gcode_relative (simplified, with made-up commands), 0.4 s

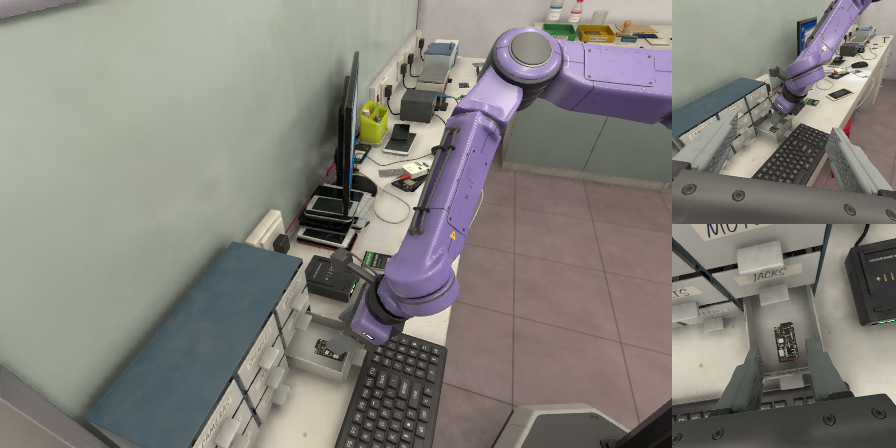R 623 -116 83, 50 -20 -84, -37 -93 0, 45. L 506 169 286, 27 -94 -21, -93 -20 -30, 94. Camera 612 222 609, 2 -76 -65, -100 2 -5

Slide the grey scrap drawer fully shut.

T1 G91 G1 X-20.9 Y8.7 Z-25.6 A0.5 B1.5 C0.2 S48.3
